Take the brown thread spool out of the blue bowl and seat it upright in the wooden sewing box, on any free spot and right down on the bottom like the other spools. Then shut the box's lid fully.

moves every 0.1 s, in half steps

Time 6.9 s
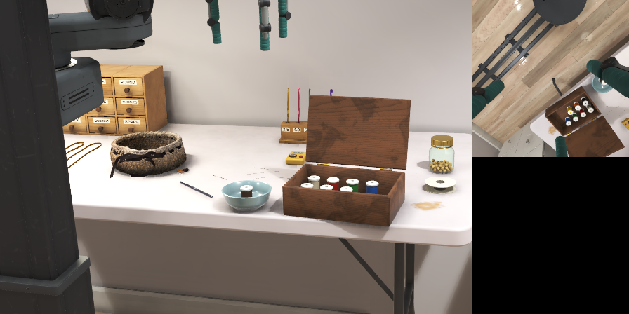C519 R506567601500600500405500530128e454469585

R500500500500500500460
R499510511500498500460
R497524525500496500460
R495542546500494500460
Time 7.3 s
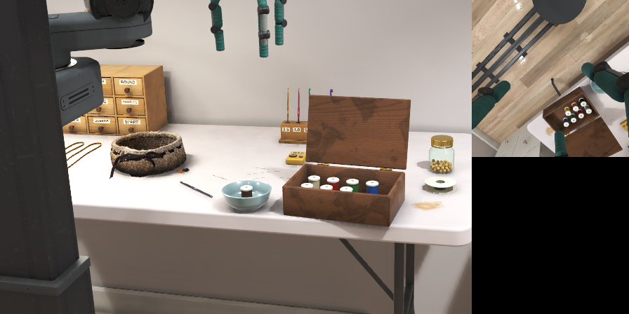C519 R506571605500600500404500528110e455469587

R493560566500490500460
R493568576500488500460
R492572582502488499460
R492572582502488499462
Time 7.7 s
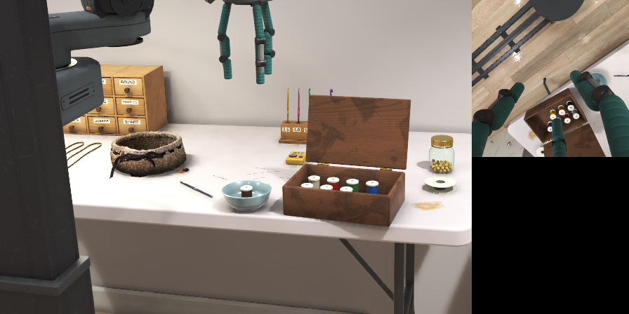C519 R504586622499600500402499520074e464472599

R491572580502486499500
R492572582502486499500
R492572582502488499500
R492574582502488499500
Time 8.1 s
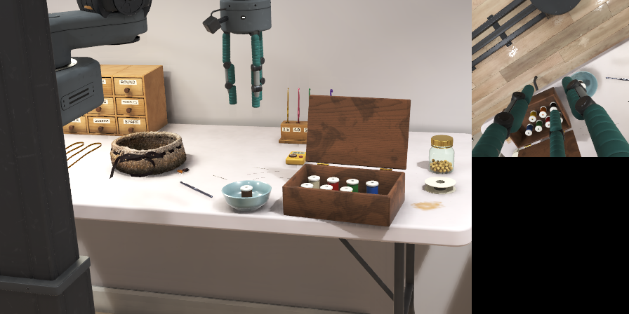C519 R501603639499600499401499510050e474479617

R491574580502488499500
R491576580503488498500
R492578577503488498500
R493582573502486499500
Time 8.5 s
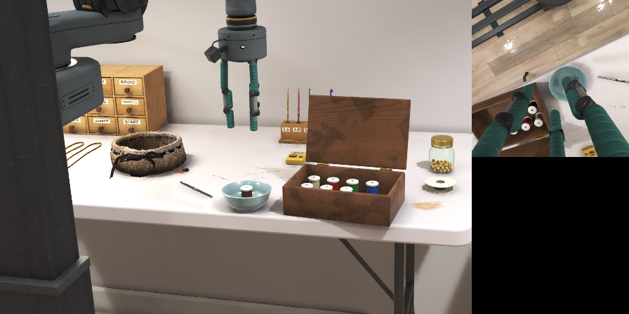C519 R499620656499600499400499501050e481491635

R494586568502486499500
R495588559503488498500
R496590551503488498500
R497580538502490499500
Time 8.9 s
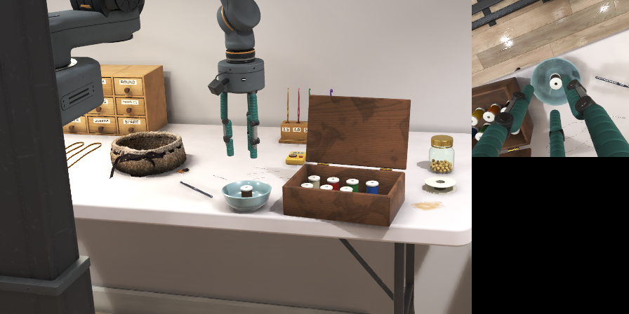C519 R498640668499600499400499491050e484509650

R498558527502492499500
R501532514
R501512504
hold
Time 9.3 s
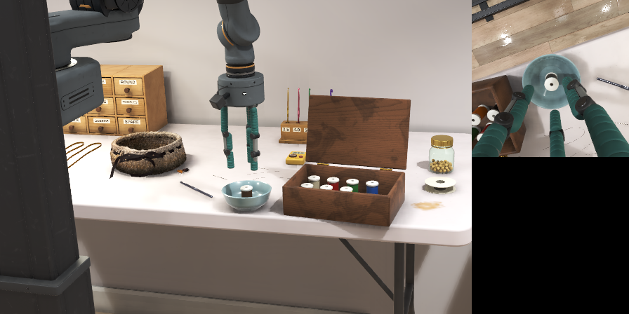C519 R498646671500600499401500489050e484517654

R500500500
hold
R500510500
R500526503
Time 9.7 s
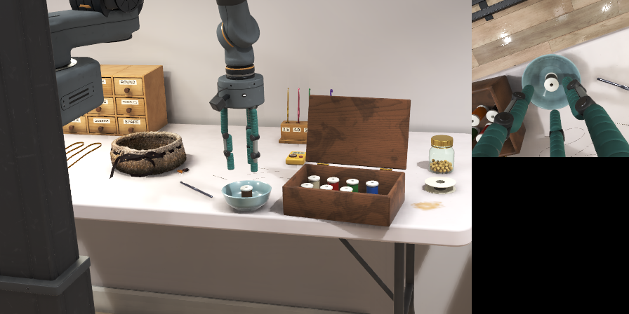C519 R498648671500600500401500489050e484517655

R500540503
R501550504
R501554504
R498550501
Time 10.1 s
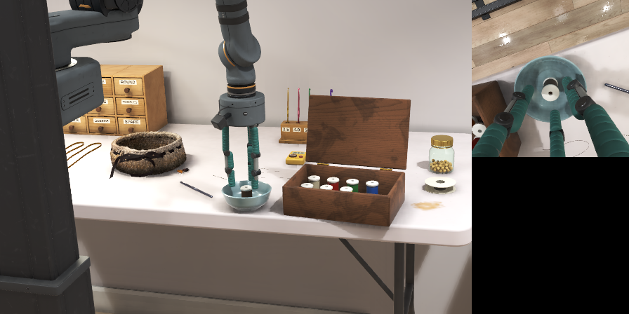C519 R497659671500600499401500489050e486527657

R500542500
R500536500
R500524500
hold
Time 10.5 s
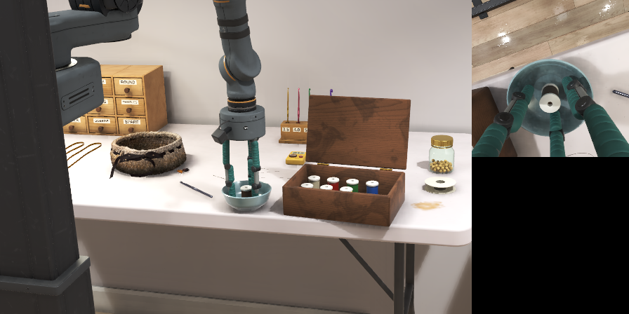C519 R497665671500600500401500489050e486535658

hold
R500500500500500500472
hold
hold
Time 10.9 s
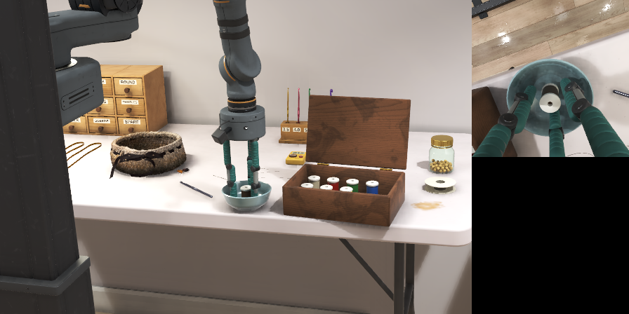C519 R497665672500600500401500489039e486535658

hold
hold
hold
hold
R500500500500500500495
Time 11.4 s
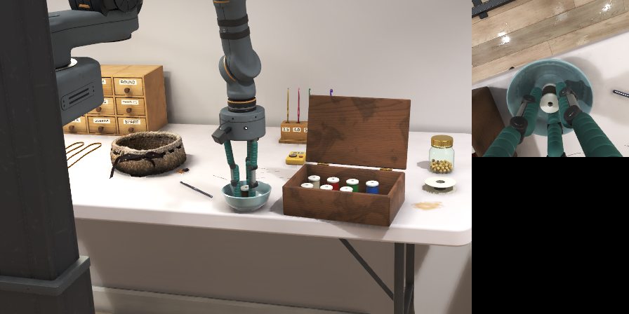C519 R497665671500600500401500489026e486535658

hold
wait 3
R500482500
R500464500
R499442498
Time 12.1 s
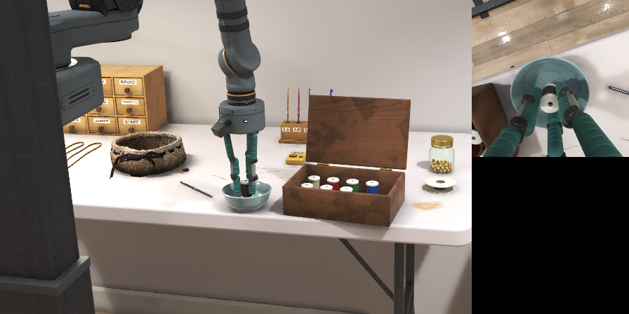C519 R498662672500600500401500489026e486531658

R500428497
R500422497
R500424497
R500440497
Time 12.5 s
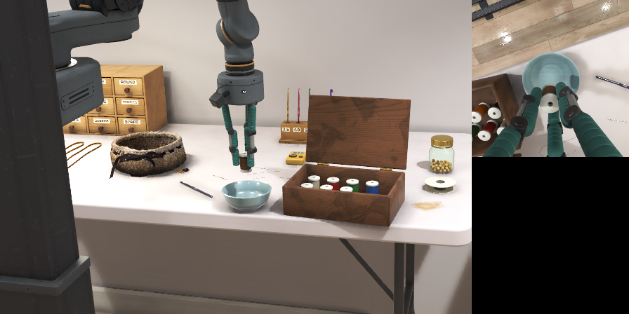C519 R498645671501600500401501489026e484516654

R500460497
R502480499
hold
hold
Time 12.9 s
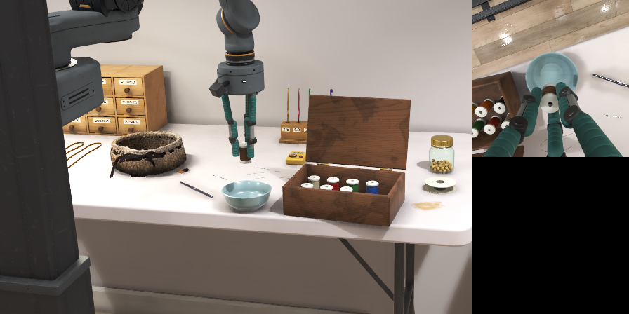C519 R498639671500600500401500489026e483511653

hold
hold
B500494500
B500482500
B500469500
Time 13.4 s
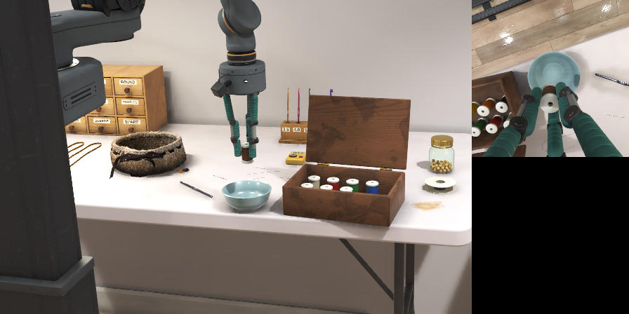C519 R500639670501600500401501489026e486511652

R508502497501500502500 B500459500
B500450500
R500500500 B501443500
B501438500
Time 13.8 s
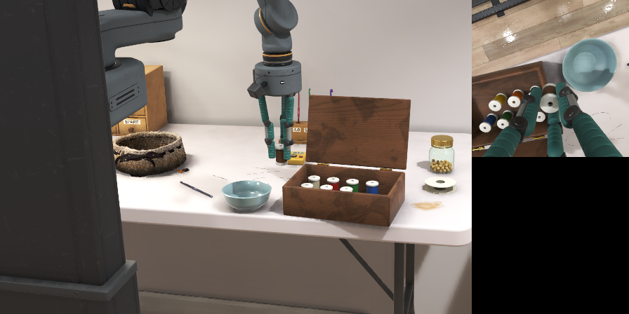C519 R521639663500600500401500489026e507511645

B500437499
B500439499
B500443500
B500449500
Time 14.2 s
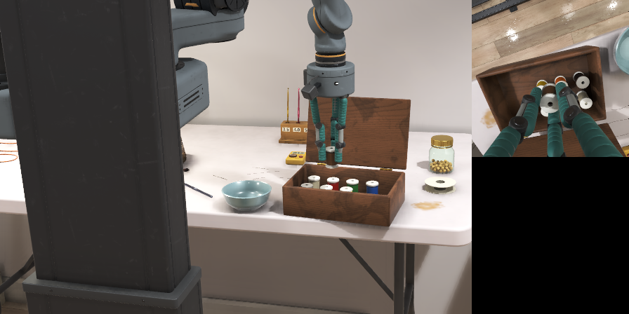C519 R548639655500600500401500489026e533511637

B501458500
B501468500
B500480500
B500491500
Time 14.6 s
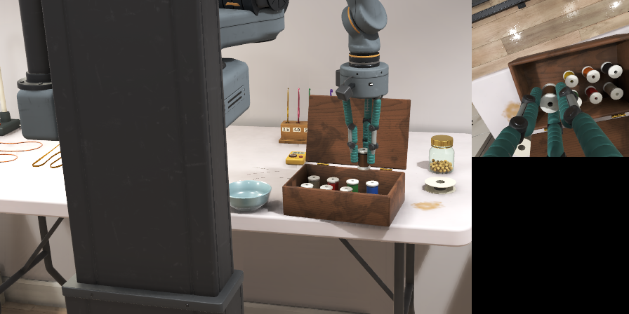C519 R563640651499600500401499489026e547511633

hold
hold
hold
hold
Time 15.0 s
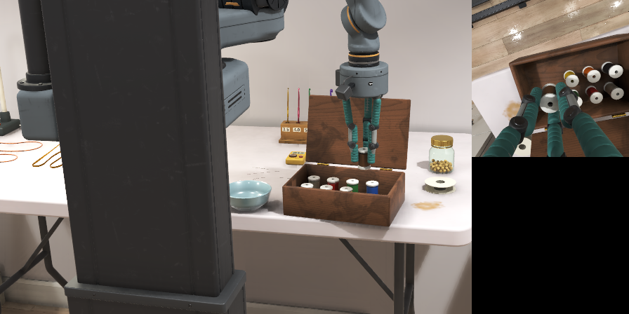C519 R562639651500600500401500489026e547511633

hold
hold
hold
R500520500
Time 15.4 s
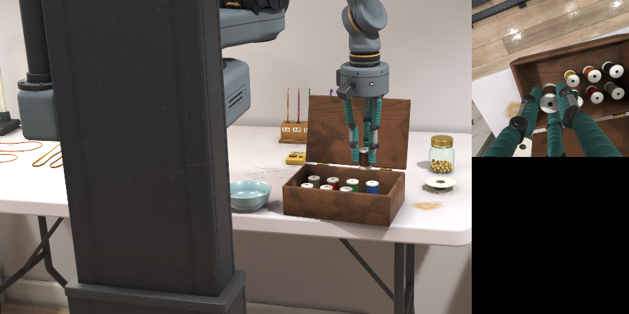C519 R562639651500600500401500489026e548511633

R500542500500498500500
R501556502
R501558502
R500560500
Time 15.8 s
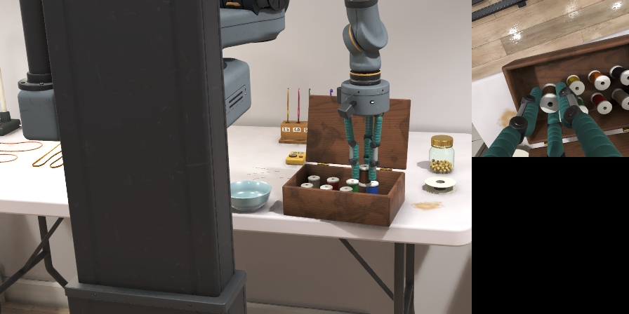C519 R563651651500600500401500488026e550521636

R500558500
R500552500
R500544500
R500528500
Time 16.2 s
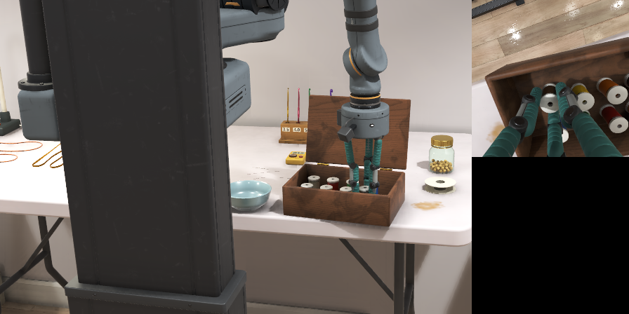C519 R562663651500600500401500488026e552532637

R500512500
R500506500
R500506500
hold
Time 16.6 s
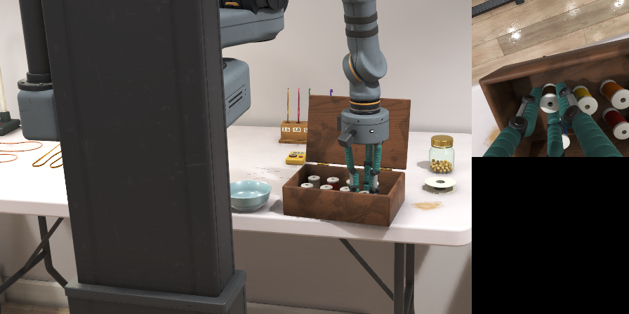C519 R562664651500600500401500488026e552534638

hold
R500500500
hold
hold
hold
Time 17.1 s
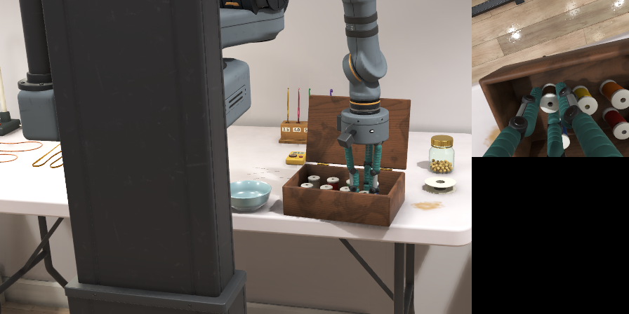C519 R562664651500600500401500488026e552534638

R500500500500500500512
hold
hold
hold
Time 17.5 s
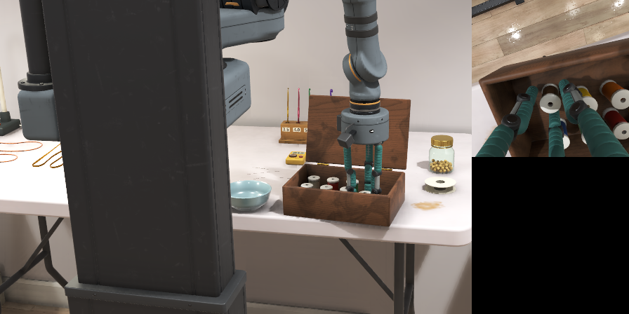C519 R562664651500600500401500488038e552534638

hold
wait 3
R500482500
R500462500
R500438500
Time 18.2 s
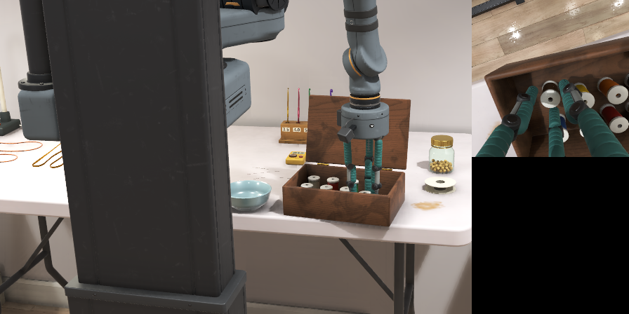C519 R563660651500600500401500488038e551530637

R498420501
R498410507
R499410516
R500410530502500499500
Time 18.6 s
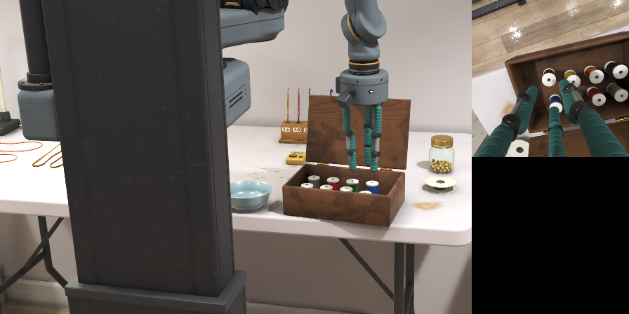C519 R563641653501600501401501488038e547513634

R500414543504500499500
R500418556506500498500
R502422564506500498500
R501424570508500497500
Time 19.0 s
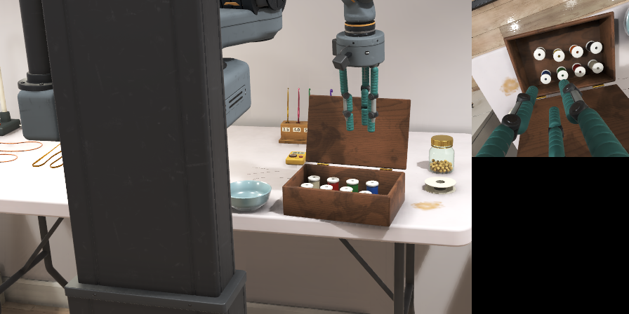C519 R563622664503600505401503488038e540501632

R502428574508500497500
R507440581508500497500
R513456586509500498500
R519478589509500498500
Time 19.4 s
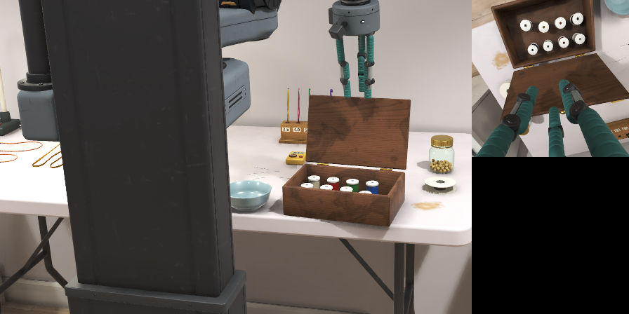C519 R564609681505599511401506488038e535499635

R522498587508500497500
R517506568506500495500
R511506547
R508504524504500499500
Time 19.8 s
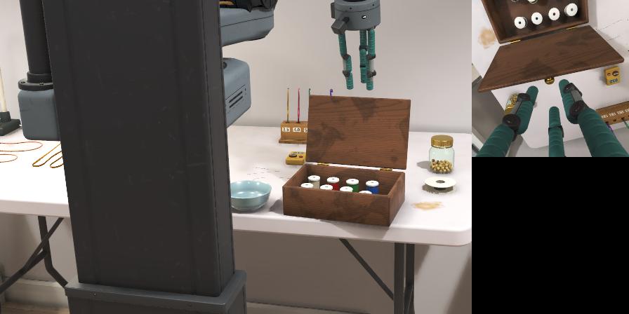C519 R567609697507599515401508489038e535508642

R505502506
hold
hold
R498512501
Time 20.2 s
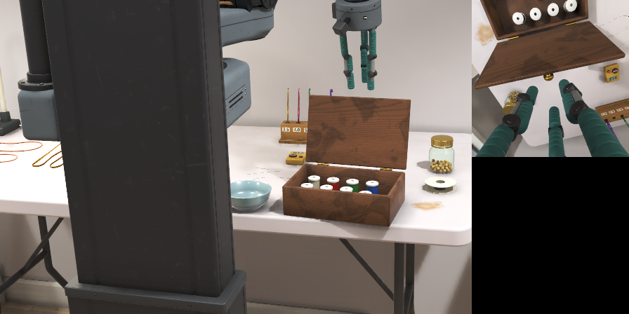C519 R568609697507599516401508489038e535508642

R497526502
R501536504
R502538506
R499530498
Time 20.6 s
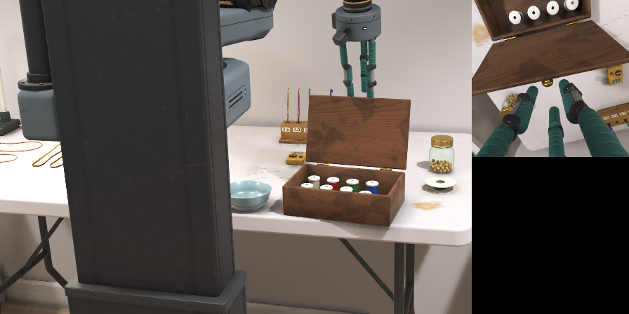C519 R568615698506599516401508489038e536513644

R496516488497500500500
R492502476492500503500
R487494470489500506500
R485494464486500505500
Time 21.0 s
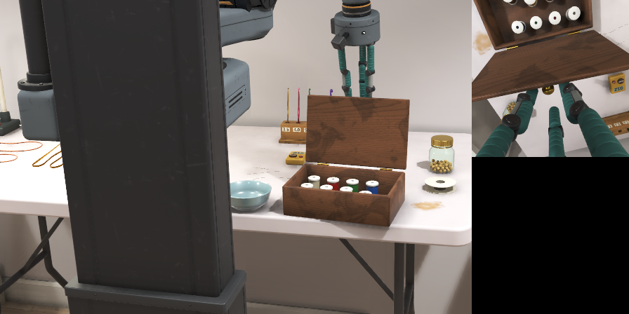C519 R566618694505599511401506488038e536512643

R485494464486500505500
R487494470488500504500
R490496477491500505500
R493498488
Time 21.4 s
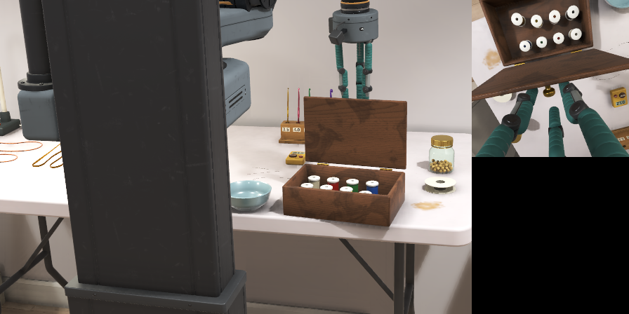C519 R563617688502600503401502488038e536511643

hold
R500500500498500501500
hold
hold
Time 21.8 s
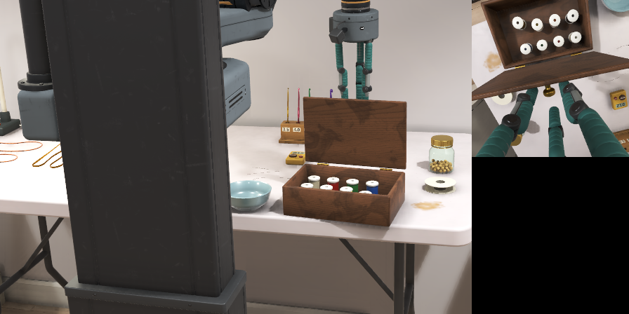C519 R563617687500600502401501488038e536511643

R495502491500500500477
R491502485
R492500486
R497498490
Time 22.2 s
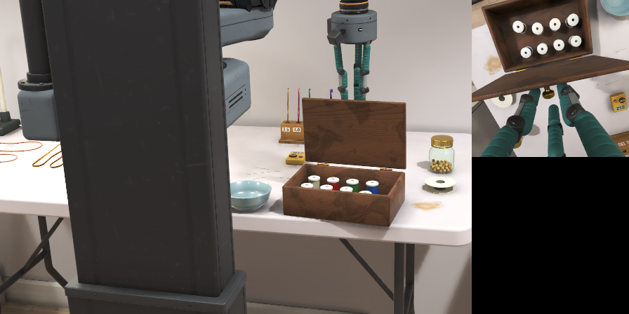C519 R562617684500600502401501488027e535509642

R496500485
R490500480
R485500468
R481502459498500501496
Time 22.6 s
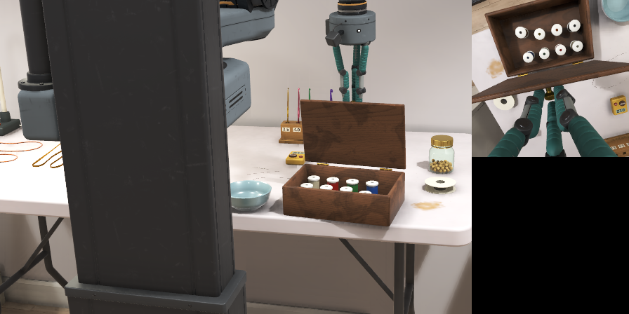C519 R560617680501600503401501488018e535505640

R476508450
R473514442494500502500
R471522436
R472528441
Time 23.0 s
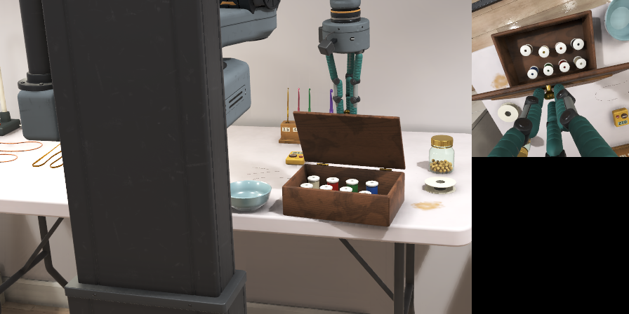C519 R555619668502600502401502488018e534499635

R474536444
R476540450
R478544456
R481548459
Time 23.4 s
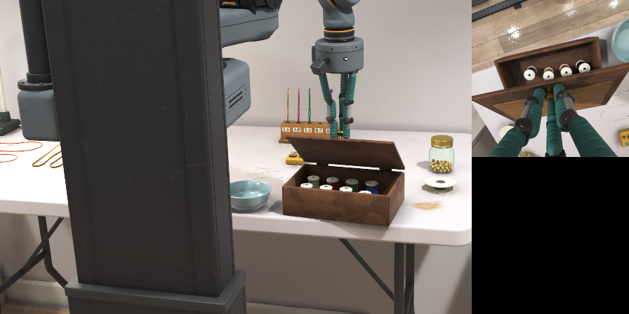C519 R550628656501600501401501488017e536501635

R483554465
R485556468
R489552476
R492546481498500501500
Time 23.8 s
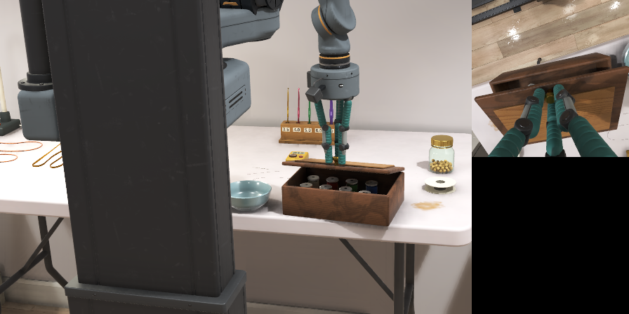C519 R547639650501600501401501488017e540509638

R495538486
R495528491
R498518494
R499512496
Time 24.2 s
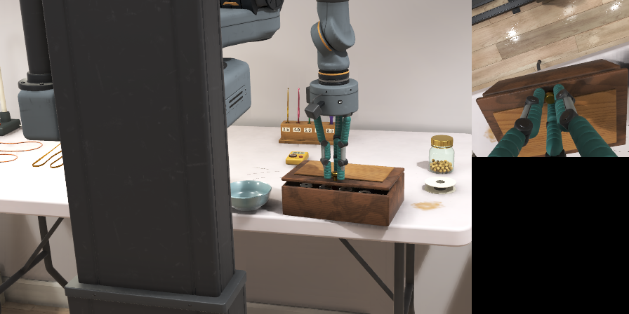C519 R546647647500600500401500488017e542515640

R498508497
R499506498
R499504498
R499504498
